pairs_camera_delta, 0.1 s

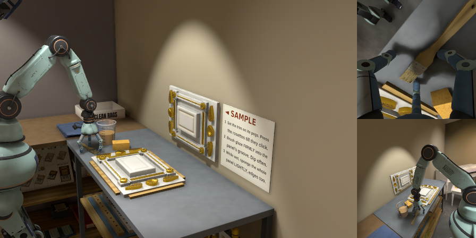R -492 162 2089, -1 96 27, 71 -18 68, 95, tips 0 -55 147, 48 28 147, -48 28 147. Base. Camera 755, 1 -96 -27

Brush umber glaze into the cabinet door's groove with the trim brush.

position x=+0 y=-13 z=-3 grip=-1 thumb thumb_x=+0 thumb_y=-1 thumb_z=+0 index index_x=+0 index_y=+0 index_z=+0 middle middle_x=+0 middle_y=+1 middle_z=+0 | base forward=+0 left=+0 turn_left=+0.0
